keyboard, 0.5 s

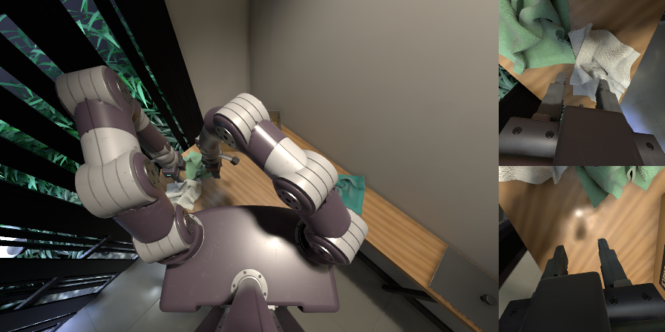R -136 726 348, 0 100 1, 7 -1 100, 45. L -293 726 328, 0 100 1, -1 1 -100, 45. Base. Head 0 63. Camera 1656, 0 89 45, 100 0 0

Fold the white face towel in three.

R> a74 f22 s62 e3 L> a55 f22 s56
